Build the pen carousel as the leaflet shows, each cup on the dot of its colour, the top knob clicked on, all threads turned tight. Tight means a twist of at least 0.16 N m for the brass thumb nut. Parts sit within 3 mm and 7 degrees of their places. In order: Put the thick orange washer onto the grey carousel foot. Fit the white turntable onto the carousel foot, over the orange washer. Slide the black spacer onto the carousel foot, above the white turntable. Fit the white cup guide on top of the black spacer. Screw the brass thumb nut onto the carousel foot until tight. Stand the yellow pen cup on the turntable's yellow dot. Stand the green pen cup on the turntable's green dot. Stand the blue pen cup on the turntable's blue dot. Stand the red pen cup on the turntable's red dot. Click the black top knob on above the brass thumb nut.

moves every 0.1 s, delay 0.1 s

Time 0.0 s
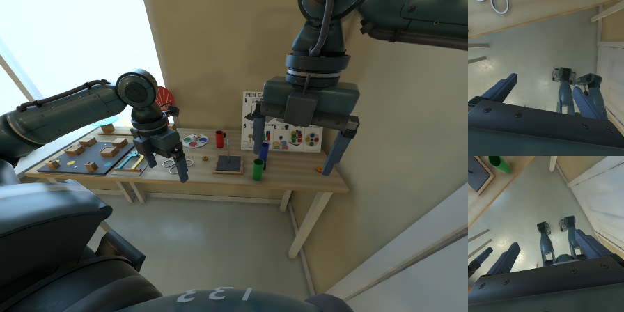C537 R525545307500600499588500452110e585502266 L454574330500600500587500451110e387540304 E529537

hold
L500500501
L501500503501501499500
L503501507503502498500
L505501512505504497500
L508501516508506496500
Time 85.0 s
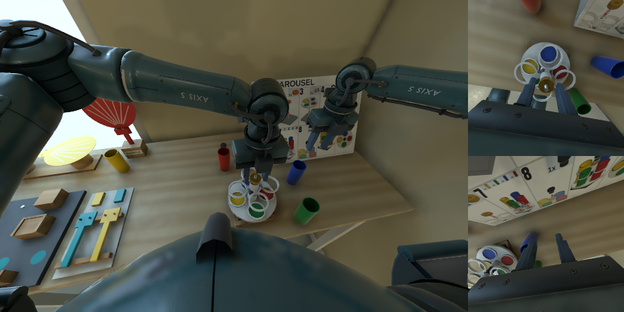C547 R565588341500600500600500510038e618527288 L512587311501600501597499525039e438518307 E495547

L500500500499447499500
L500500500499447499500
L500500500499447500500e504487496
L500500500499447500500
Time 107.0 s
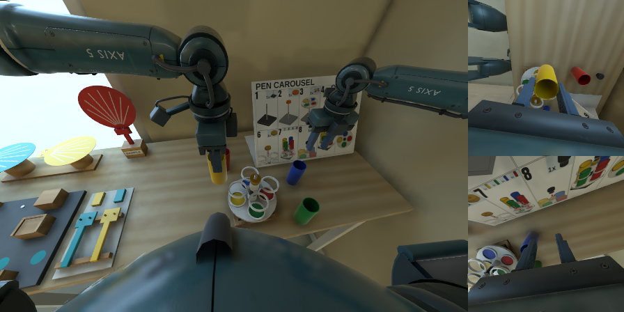C547 R565588341500600500600500510038e618527288 L491571311500600500493500600042e416509299 E495547

L526509493500492500500e525500506
L513511498500496499500e512503504
L505508500
L501505500
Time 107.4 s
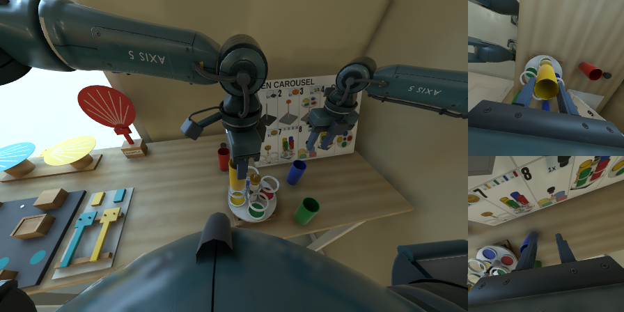C547 R565588341500600500600500510038e618527288 L501574309500600500481500598042e428507302 E495547

L500503500
hold
hold
hold
L500506500499500501500
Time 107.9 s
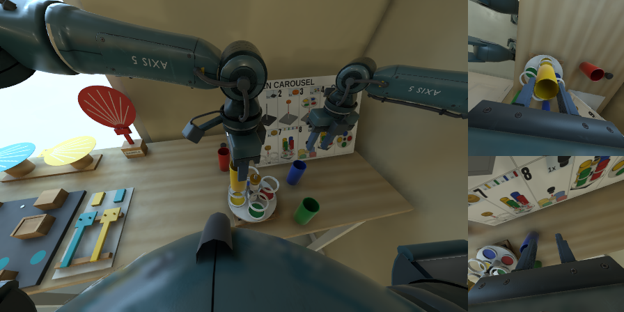C547 R565588341500600500600500510038e618527288 L501575309500600500481500598042e428508302 E495547

L500512500499500502500
L500516500500500502500
L500518500
L500524500
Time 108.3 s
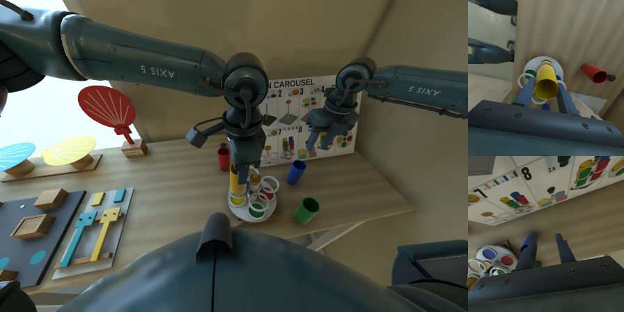C547 R565588341500600500600500510038e618527288 L501579309498600500481500598042e429510303 E495547

L500530500
L500526500
L500518500
L500512500
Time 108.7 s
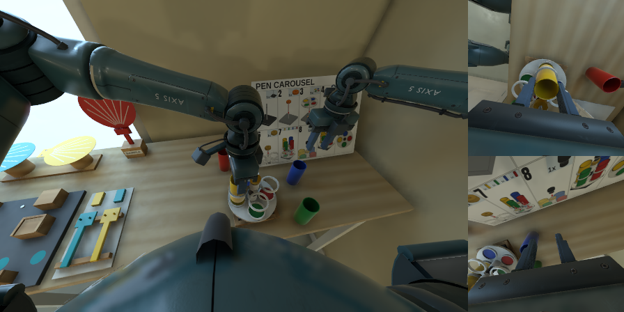C547 R565588341500600500600500510038e618527288 L501590309498600500481500598042e431515305 E495547

L500508500
L500504500
hold
hold
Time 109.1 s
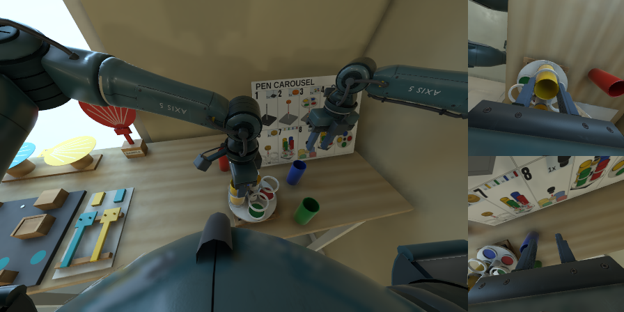C547 R565588341500600500600500510038e618527288 L501594309498600500481500598042e431517306 E495547

L500500500
hold
hold
hold
L500500500500500500512
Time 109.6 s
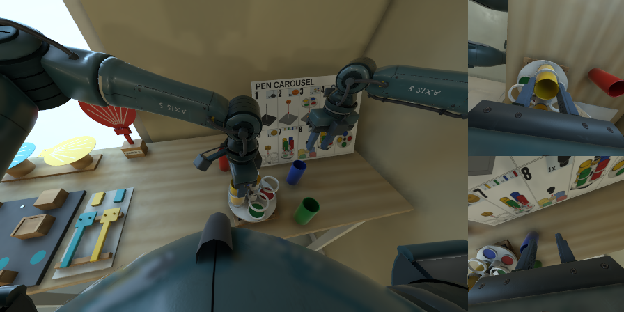C547 R565588341500600500600500510038e618527288 L501594309498600500481500598042e431517306 E495547

hold
hold
hold
hold
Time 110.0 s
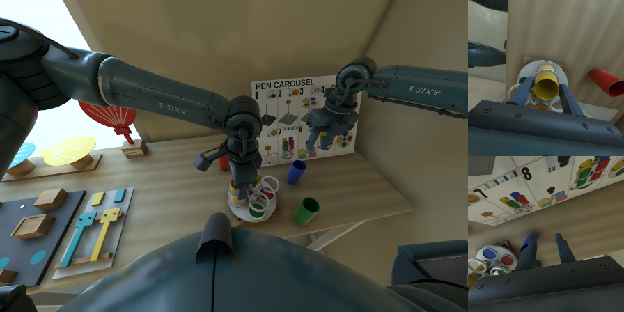C547 R565588341500600500600500510038e618527288 L501594309498600500481500598054e431517306 E495547

hold
R497498491499498500503 L500490500
R493496480497495500507 L498480500500501500500
R489494468495493499500 L486477498500505500500
R486493459493491498505 L472480496500511500500
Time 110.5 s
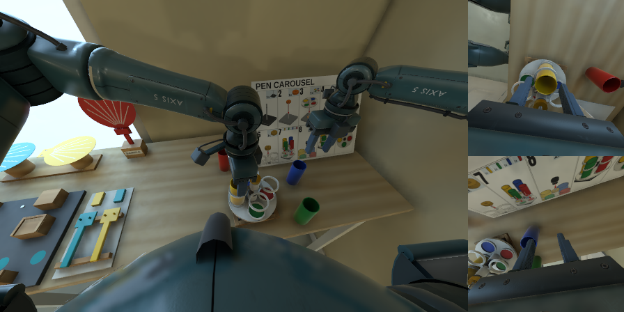C547 R563587335500600497599501515045e618527287 L500588309498600500483500598054e430515305 E495547

R483492454493490498500 L458491494500516500500
R483491453493489498505e499493499 L450501493500519499500
R483491452492489498500 L445505492500520499500
R483492453492490498504 L445505492500520500500e447507473
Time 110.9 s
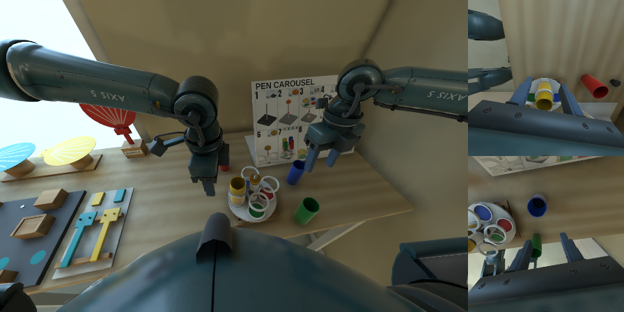C547 R556583315504599487595500530055e619526286 L482585306500600500508500600054e412514300 E495547

R485499455493490498500 L447506492500520501500e452508470
R488506460493491497500 L451505493500519500500e456510467
R492514475495494498500 L462504494499514500500
R497518491 L475502497500509500500
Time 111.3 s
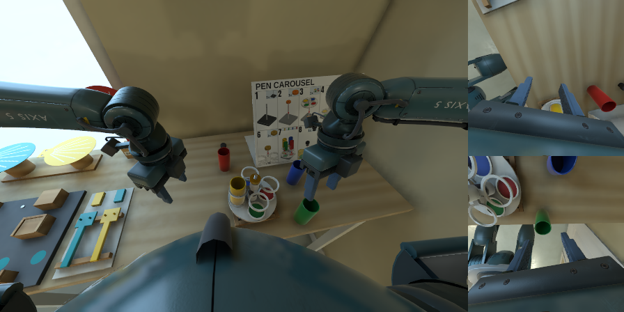C547 R550583297511597479590500543059e617524289 L460588302501600500535500594054e390518286 E495547

R501514499 L489501498500505501500
R501508501 L497501499
R500504501
hold
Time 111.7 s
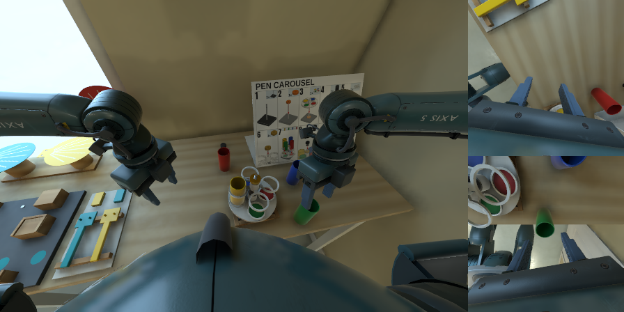C547 R550589296511597478590500544059e616526290 L455588301500600500541500591054e384520281 E495547

hold
R500509500
R500517500
R500522500
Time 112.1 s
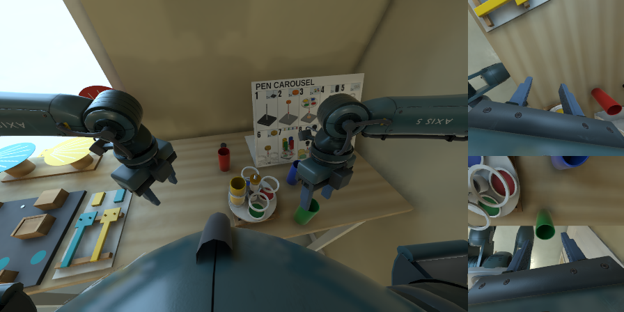C547 R550592297511597478590500544059e616527291 L455588301500600500541500591054e385520281 E495547

R501522500
R501519500
R500514500
R500507500
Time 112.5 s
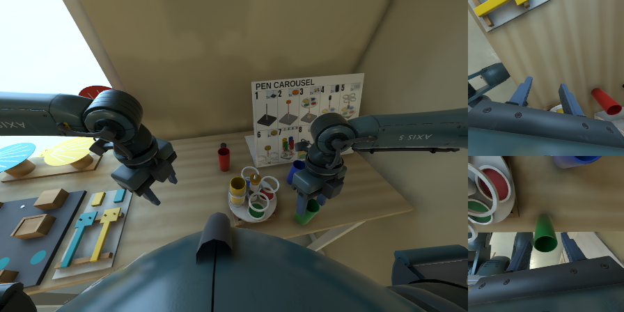C547 R550600296511597478590500544059e616531292 L455588301500600500541500591054e385520281 E495547

R500502500
hold
R500500500500500500477
hold
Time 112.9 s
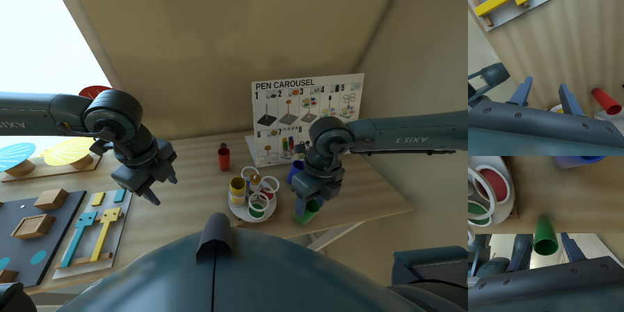C547 R550601296511597478590500544059e616532292 L455588301500600500541500591054e385520281 E495547

hold
hold
hold
hold
R500500500500500500494
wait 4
R500489500e499492499
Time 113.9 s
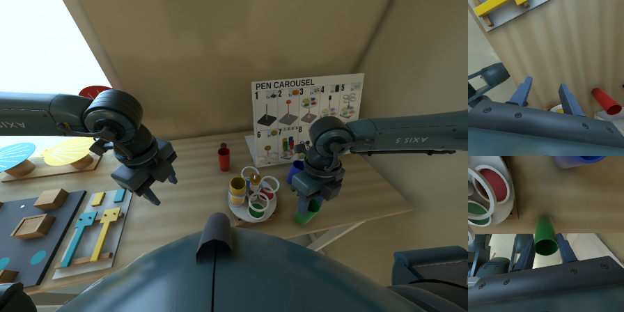C547 R550601296511597478590500544042e616532292 L455588301500600500541500591054e385520281 E495547

R500476500
R500463500
R497455500
R484457500
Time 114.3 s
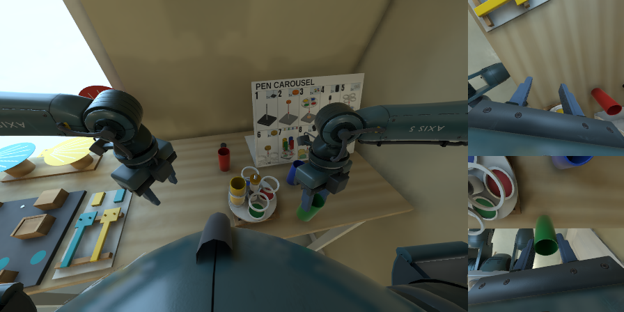C547 R550592297510597478590500544042e616527290 L455588301500600500541500591054e385520281 E495547

R469465500e475474521
R457474501
R451480502
R450484502
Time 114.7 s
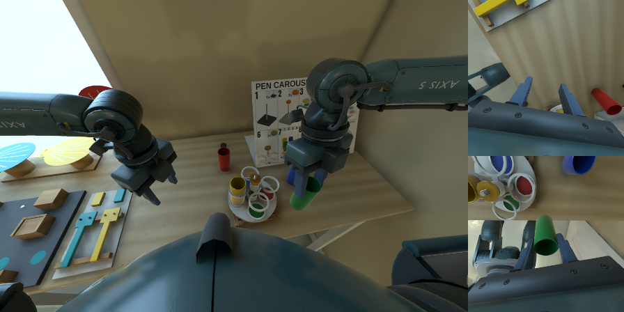C547 R538576297511597478590500544042e606517298 L455588301500600500541500591054e385520281 E495547

R452488502e455485523
R464499502e466492516
R478508503e479500510
R491511503e491505506
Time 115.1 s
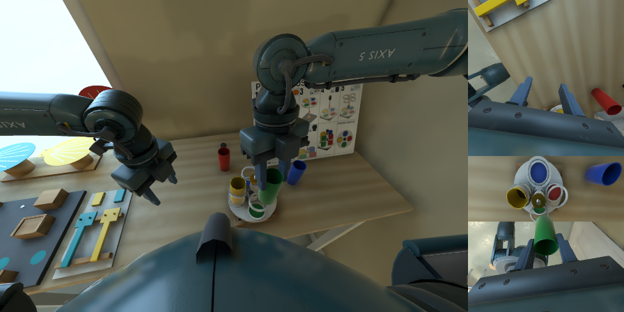C547 R519572298511597478590500544042e588511308 L455588301500600500541500591054e385520281 E495547

R497508502e498504503
R500504501e501500500
R501502500e501501500
Re501501500
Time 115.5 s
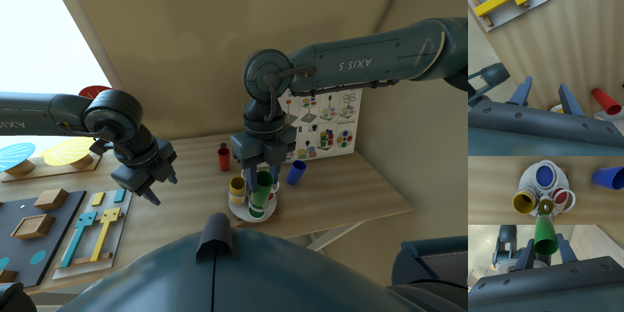C547 R516575299511597478590500544042e585513310 L455588301500600500541500591054e385520281 E495547

hold
hold
R501506501
R501512502
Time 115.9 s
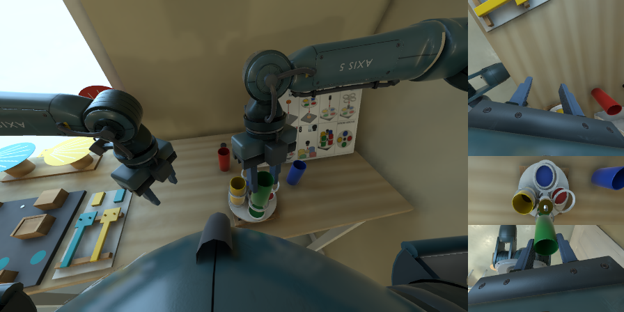C547 R516575299511597478590500544042e585513310 L455588301500600500541500591054e385520281 E495547

R501516501
R500518500
R500524500
R500529501
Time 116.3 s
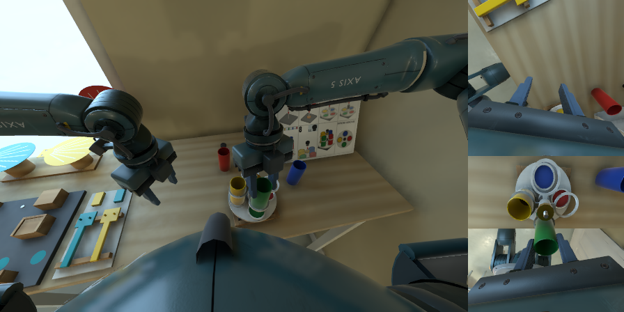C547 R517583299511597478590500544042e585516311 L455588301500600500541500591054e385520281 E495547

R500525500e497511504
R500518500e498505502
R500511500
R500508500
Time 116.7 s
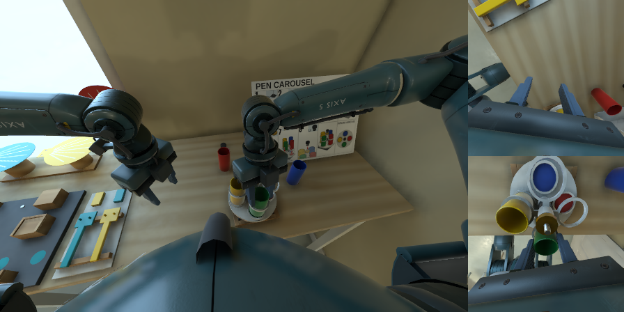C547 R517593299511597478590500544042e584521313 L455588301500600500541500591054e385520281 E495547

R500504500
hold
hold
R500501500500500500513
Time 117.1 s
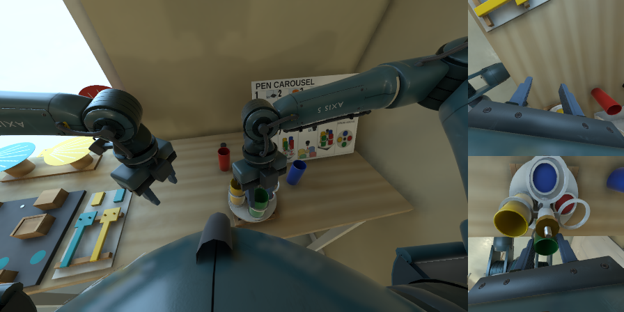C547 R517594299511597478590500544042e583522313 L455588301500600500541500591054e385520281 E495547

hold
R500501500
hold
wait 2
R499489503
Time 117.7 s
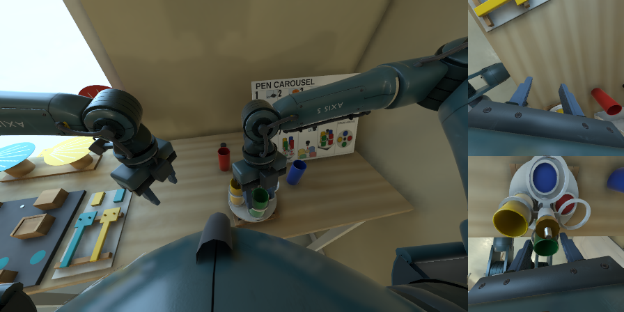C547 R517594299511597478590500544055e583522313 L455588301500600500541500591054e385520281 E495547

R500477506
R507473514502502501500
R518476522504505502500
R531483529506507503500
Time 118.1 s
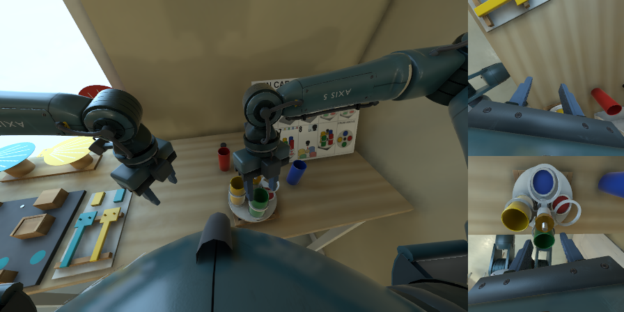C547 R518586302510597479590500543055e586519311 L455588301500600500541500591054e385520281 E495547

R540491533507508503503e542500475
R543496535508509502500e541502473
R543497535508509502500e536505473
R544498535508509502500
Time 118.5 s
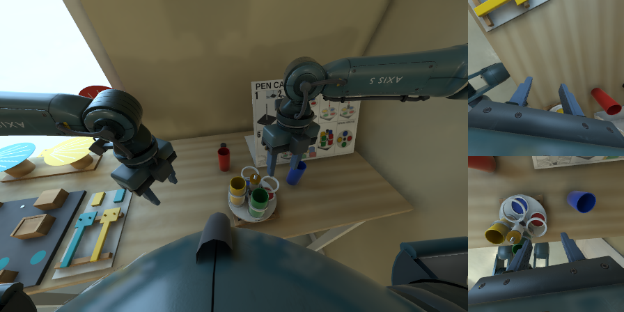C547 R533582316503599488595501532058e603519301 L455588301500600500541500591054e384520281 E495547

R542502534508509502500
R530512524506506501500
R517521513503503500500
R506518505
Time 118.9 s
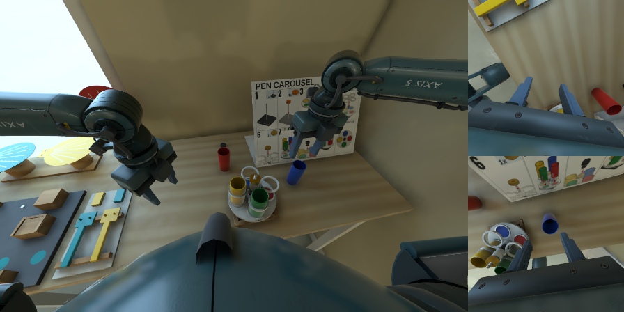C547 R550583329499600498598501520058e614523292 L455588301500600500541500591054e384520281 E495547

R501511502
R500505500
R500503500
hold
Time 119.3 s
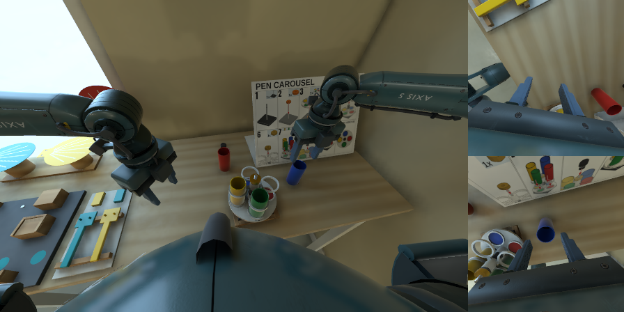C547 R552589331500600499598500519058e615526291 L455588301500600500541500591054e385520281 E495547

hold
hold
R500508499
R499517499
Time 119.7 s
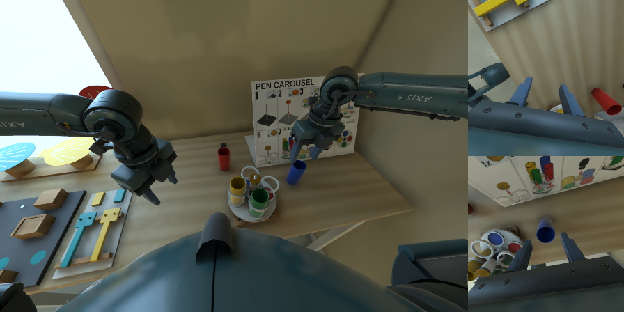C547 R552590331500600500598500519058e615526291 L455588301500600500541500591054e385520281 E495547

R500522499
R500523499e498505503
R500519500
R500513500
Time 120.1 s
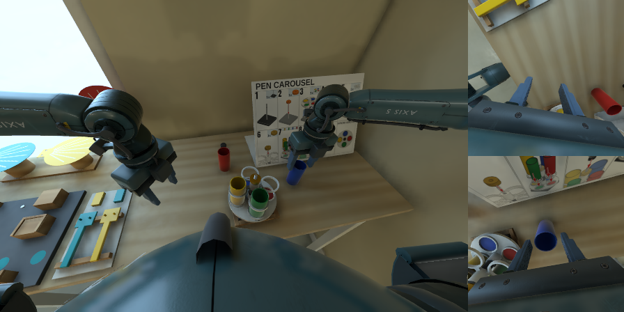C547 R552599330500600499598500519058e615528292 L455588301500600500541500591054e385520281 E495547

R500507500
hold
hold
R500500500501500500478
hold
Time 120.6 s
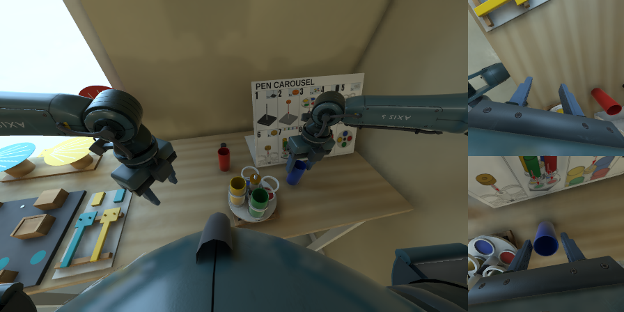C547 R552602330500600499598500519058e614529293 L455588301500600500541500591054e385520281 E495547

R500500500500500500500
hold
hold
hold
hold
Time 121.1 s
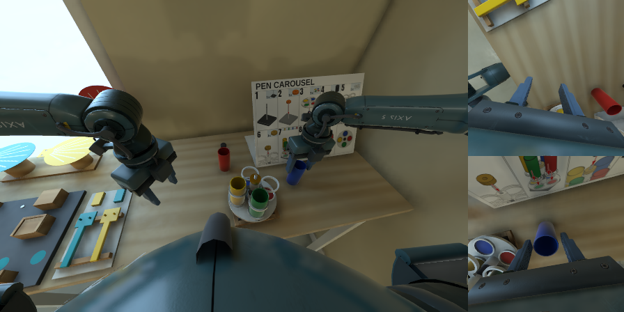C547 R552602330500600500598500519053e615529293 L455588301500600500541500591054e385520281 E495547

hold
hold
hold
R500490500
R499479499
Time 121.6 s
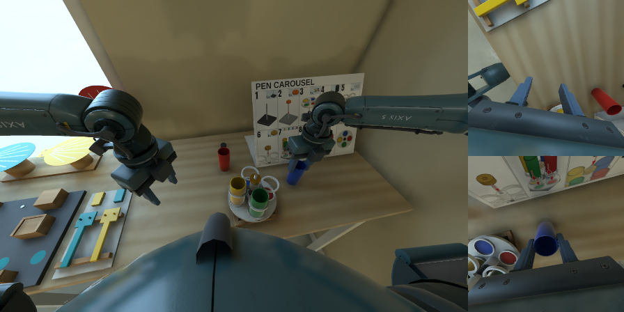C547 R552602330500600500598500519042e614529293 L455588301500600500541500591054e385520281 E495547

R495467498
R488460498
R478458496e487479509
R471461495e481477513
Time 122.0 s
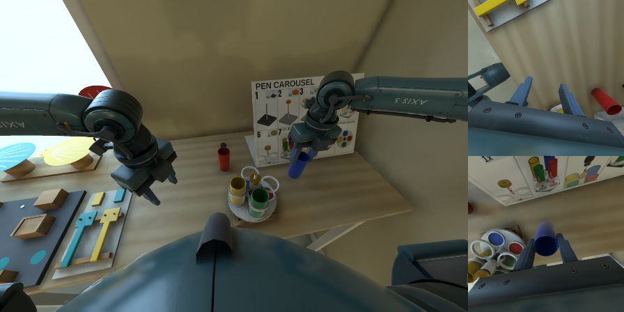C547 R549589330500600500598500519042e614525293 L455588301500600500541500591054e384520281 E495547

R466465494
R462469493
R458475492
R454483492
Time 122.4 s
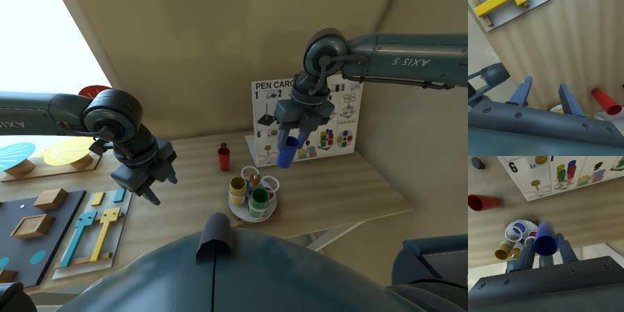C547 R535573327500600500598500519042e604516299 L455588301500600500541500591054e385520281 E495547

R453494492e462486519
R457504492e464491517
R471512493e476499512
R486516495 L500500500
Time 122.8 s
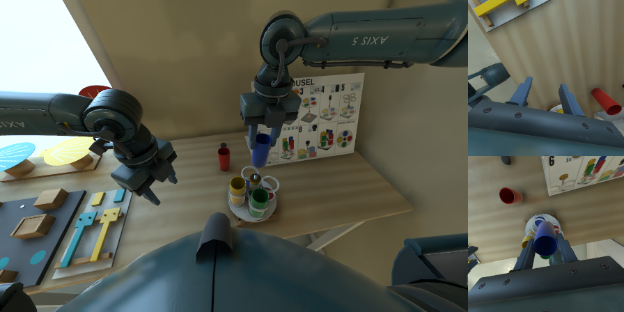C547 R515569324500600500598500519042e588510307 L455588301500600500541500591054e385520281 E495547

R495513497
R499508498
R500504499
R501502500
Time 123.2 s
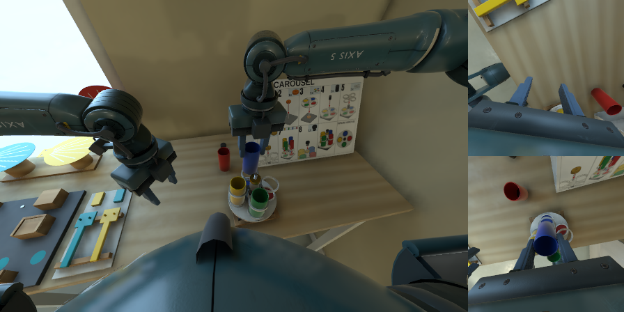C547 R511575322500600500598500519042e585512309 L455588301500600500541500591054e385520281 E495547

hold
hold
hold
R501506500
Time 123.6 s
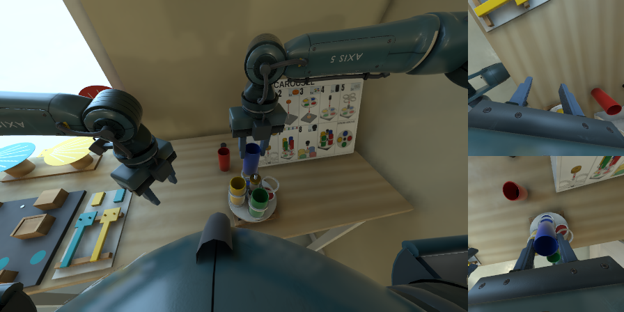C547 R512575322500600500598500519042e585512309 L455588301500600500541500591054e385520281 E495547

R502512501
R502515501
R501518500
R500525500
